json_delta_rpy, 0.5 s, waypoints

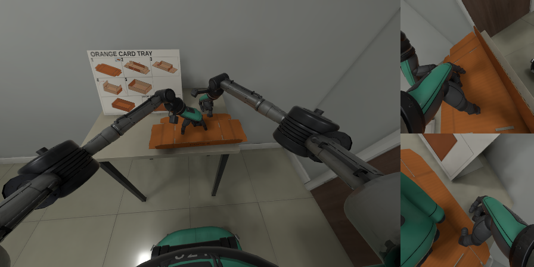R 669 -100 14, -19 -7 -98, 92 34 -21, 28, tips 16 17 106, 16 76 108, 6 44 75, -10 41 66, -22 39 60. L 561 -31 12, 1 1 -100, -13 99 1, 68, tips 16 9 123, 15 -105 124, 6 -43 75, -10 -40 66, -21 -39 60. Camera 135 -7 490, 64 -8 -76, -10 -99 1

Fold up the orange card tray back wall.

{"right": {"position": {"x": 2.0, "y": 0.8, "z": -11.5}, "rotation": {"roll": -0.1, "pitch": -0.5, "yaw": -0.1}, "index": {"index_x": -0.1, "index_y": 0.1, "index_z": 0.0}, "middle": {"middle_x": 0.8, "middle_y": 0.0, "middle_z": -0.5}, "ring": {"ring_x": -0.1, "ring_y": 0.1, "ring_z": -0.1}, "little": {"little_x": 0.8, "little_y": 0.0, "little_z": -0.1}}, "left": {"position": {"x": -1.9, "y": 3.3, "z": -12.4}, "rotation": {"roll": 2.3, "pitch": 0.7, "yaw": -0.1}, "grip": 0.56, "thumb": {"thumb_x": -0.1, "thumb_y": -1.0, "thumb_z": 0.2}, "index": {"index_x": 2.0, "index_y": 12.7, "index_z": 3.3}, "middle": {"middle_x": 0.0, "middle_y": 0.0, "middle_z": -0.1}, "ring": {"ring_x": 0.0, "ring_y": 0.0, "ring_z": -0.2}, "little": {"little_x": 0.8, "little_y": 0.2, "little_z": -0.4}}}
